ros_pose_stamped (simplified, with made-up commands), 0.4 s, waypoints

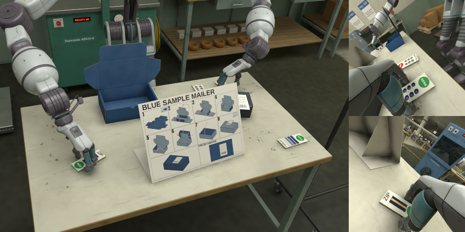R 774 -430 20, 1 0 -100, 92 40 1, 54, tips 21 16 154, 30 91 155, 6 90 155. L 479 354 20, 0 -1 -100, -7 100 -1, 58, tips 21 -14 153, 30 -93 154, 6 -91 154. Base. Camera 1746 -535 1019, -71 34 -62, 37 93 8
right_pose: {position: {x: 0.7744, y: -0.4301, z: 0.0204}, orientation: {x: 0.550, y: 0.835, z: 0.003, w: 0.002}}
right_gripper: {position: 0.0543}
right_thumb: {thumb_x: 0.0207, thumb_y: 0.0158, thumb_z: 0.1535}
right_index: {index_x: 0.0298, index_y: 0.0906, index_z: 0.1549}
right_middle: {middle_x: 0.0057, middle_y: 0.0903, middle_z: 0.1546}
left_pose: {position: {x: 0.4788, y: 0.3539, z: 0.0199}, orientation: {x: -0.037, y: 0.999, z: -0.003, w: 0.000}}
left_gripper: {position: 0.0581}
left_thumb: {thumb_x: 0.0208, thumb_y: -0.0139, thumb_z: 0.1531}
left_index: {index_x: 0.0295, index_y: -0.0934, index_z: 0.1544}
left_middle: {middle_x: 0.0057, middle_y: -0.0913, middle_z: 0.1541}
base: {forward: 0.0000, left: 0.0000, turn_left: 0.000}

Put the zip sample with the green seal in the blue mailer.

right_pose: {position: {x: 0.7764, y: -0.4298, z: 0.0158}, orientation: {x: 0.550, y: 0.835, z: 0.006, w: 0.006}}
right_gripper: {position: 0.0325}
right_thumb: {thumb_x: 0.0216, thumb_y: 0.0274, thumb_z: 0.1524}
right_index: {index_x: 0.0298, index_y: 0.0790, index_z: 0.1537}
right_middle: {middle_x: 0.0058, middle_y: 0.0826, middle_z: 0.1538}
left_pose: {position: {x: 0.4794, y: 0.3530, z: 0.0132}, orientation: {x: -0.036, y: 0.999, z: -0.009, w: 0.000}}
left_gripper: {position: 0.0380}
left_thumb: {thumb_x: 0.0219, thumb_y: -0.0236, thumb_z: 0.1524}
left_index: {index_x: 0.0296, index_y: -0.0840, index_z: 0.1540}
left_middle: {middle_x: 0.0056, middle_y: -0.0846, middle_z: 0.1537}
base: {forward: 0.0000, left: -0.0001, turn_left: 0.000}
